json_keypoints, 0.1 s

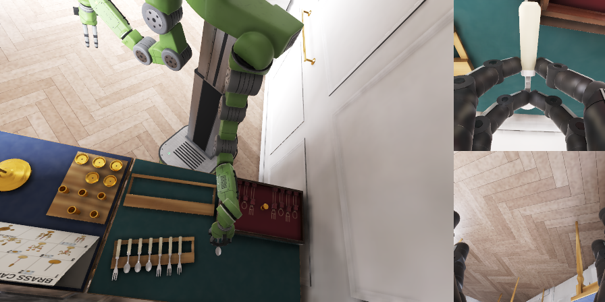R 188 -619 260, 8 -30 -95, 49 84 -23, 126, tips 18 -74 147, 18 74 147, -18 74 147, -18 -74 147. L 460 529 98, 24 24 -94, -65 76 3, 8, tips 18 11 146, 18 -13 146, -18 -5 146, -18 6 145. Base. Camera 618 411 1100, -46 -12 -88, -63 75 22
{"right": {"points": [178.4, -583.2, 374.3, 152.3, -680.8, 276.8, 223.4, -557.5, 243.7], "thumb": [18.4, -73.8, 146.7], "index": [18.4, 73.7, 146.7], "middle": [-18.4, 73.7, 146.7], "ring": [-18.4, -73.7, 146.7]}, "left": {"points": [431.4, 500.1, 210.9, 450.5, 540.1, 98.5, 468.9, 518.8, 97.6], "thumb": [18.4, 10.6, 146.5], "index": [18.4, -13.5, 146.3], "middle": [-18.4, -5.3, 145.5], "ring": [-18.4, 5.9, 145.4]}, "base": [0.0, 0.0, 0.000]}

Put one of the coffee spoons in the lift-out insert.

{"right": {"points": [178.4, -583.4, 374.2, 152.4, -681.0, 276.6, 223.4, -557.6, 243.7]}, "left": {"points": [384.3, 526.6, 223.2, 404.4, 565.2, 110.9, 417.2, 549.9, 109.7], "thumb": [18.4, 0.7, 142.3], "index": [18.4, 3.5, 139.3], "middle": [-18.4, 8.0, 139.1], "ring": [-18.4, -7.5, 139.0]}, "base": [0.1, 0.0, -0.001]}
